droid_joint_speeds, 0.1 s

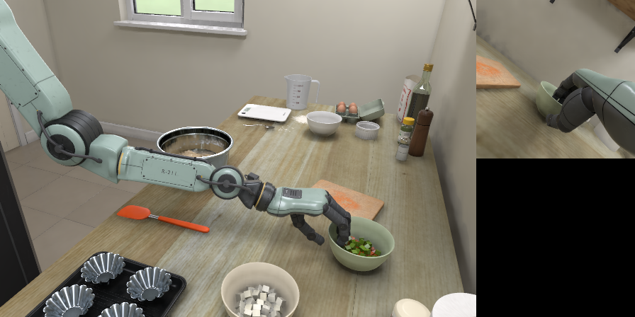R joints -16 23 59 -26 -12 27, 810 206 837, 56 10 -82, 81 15 57, 30, tips 20 31 148, 27 80 150, 5 81 150, -16 80 145. Torso joints 684. Camera 842 -465 1355, -32 83 -46, 93 37 2

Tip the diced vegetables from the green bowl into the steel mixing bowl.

[0.00, 0.01, -0.01, -0.02, 0.01, 0.02, 0.79, 0.001, 0.020, 0.000, 0.000, -0.024, 0.000, 0.000, -0.018, 0.000, 0.000, -0.021, 0.000, 0.000]
